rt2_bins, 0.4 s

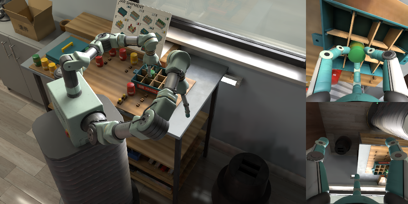R 377 -319 1274, 0 0 -100, 0 100 0, 142, tips 0 -82 147, 71 41 147, -71 41 147. L 569 219 971, 0 0 -100, 97 -25 0, 38, tips 0 27 146, 24 -14 145, -23 -13 146. Base. Camera -235 -1147 2340, 36 60 -72, 85 -53 -2

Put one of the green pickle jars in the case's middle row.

0 128 128 128 128 128 128 0 128 128 128 128 128 128 128 128 128 128 128 133 128 128 128 171 128 145 134 149 115 137 108 116 137 128 128 128
